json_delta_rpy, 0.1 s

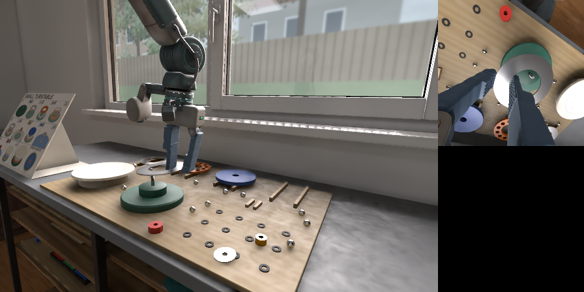R 481 -150 98, 0 10 -99, 7 99 10, 29. Camera 14 -411 251, 94 30 -19, 31 -95 3

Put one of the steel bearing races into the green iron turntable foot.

{"arm": {"position": {"x": -2.1, "y": 5.1, "z": -1.2}, "grip": 0.22}}
